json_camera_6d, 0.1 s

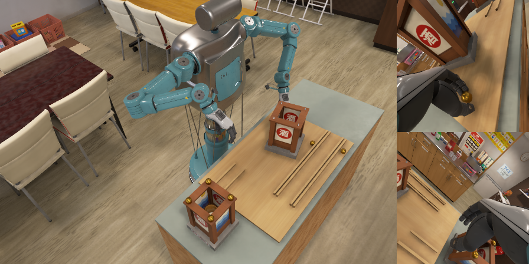R 114 15 1275, 10 68 73, 73 44 -52, 46, tips 15 16 124, 21 77 126, 4 77 126. L 501 -104 1789, 9 68 73, -17 -71 68, 30, tips 15 -22 125, 24 -67 126, 6 -66 125. Base. Camera 2101, -10 -68 -73
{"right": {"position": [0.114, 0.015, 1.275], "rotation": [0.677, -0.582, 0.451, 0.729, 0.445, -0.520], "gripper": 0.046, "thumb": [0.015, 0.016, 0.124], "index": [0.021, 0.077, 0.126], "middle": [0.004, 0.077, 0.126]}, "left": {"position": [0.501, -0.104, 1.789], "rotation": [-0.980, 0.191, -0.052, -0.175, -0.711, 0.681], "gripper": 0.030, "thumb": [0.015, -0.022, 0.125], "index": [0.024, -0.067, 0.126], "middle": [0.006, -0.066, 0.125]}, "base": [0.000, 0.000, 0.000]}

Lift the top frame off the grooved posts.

{"right": {"position": [0.115, 0.016, 1.275], "rotation": [0.677, -0.582, 0.451, 0.729, 0.445, -0.520], "gripper": 0.046, "thumb": [0.015, 0.016, 0.124], "index": [0.021, 0.078, 0.126], "middle": [0.004, 0.078, 0.126]}, "left": {"position": [0.502, -0.103, 1.789], "rotation": [-0.980, 0.192, -0.052, -0.175, -0.708, 0.684], "gripper": 0.018, "thumb": [0.015, -0.029, 0.124], "index": [0.024, -0.061, 0.126], "middle": [0.006, -0.061, 0.125]}, "base": [0.000, 0.000, 0.000]}
